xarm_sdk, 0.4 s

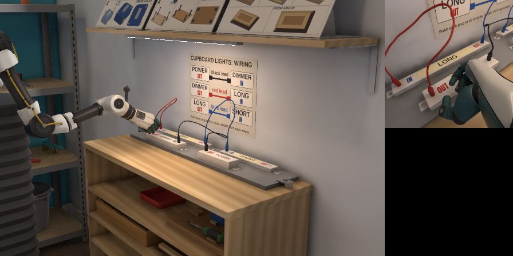R 604 -315 70, 53 40 -74, 61 -79 0, 12, tips 18 27 106, 17 66 108, 7 44 75, -10 41 66, -21 39 59. Base. Camera -561 -1989 568, 62 74 -24, 77 -64 0
arm.set_servo_cartesian([603.8, -314.7, 70.4, 179.8, -42.0, 37.5])
arm.set_gripper_position(110)
arm.move_thumb(17.6, 27.4, 106.5)
arm.move_index(17.4, 65.9, 108.2)
arm.move_middle(6.7, 43.6, 74.5)
arm.move_ring(-10.2, 40.6, 65.5)
arm.move_little(-21.2, 38.5, 59.1)
base.move(0.0, 0.0, 0.0)

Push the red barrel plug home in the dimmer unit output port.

arm.set_servo_cartesian([524.8, -317.5, 121.1, 176.3, -38.8, 43.7])
arm.set_gripper_position(112)
arm.move_thumb(17.5, 26.9, 106.5)
arm.move_index(17.4, 66.1, 108.1)
arm.move_middle(6.6, 43.6, 74.6)
arm.move_ring(-10.3, 40.5, 65.5)
arm.move_little(-20.8, 38.6, 59.1)
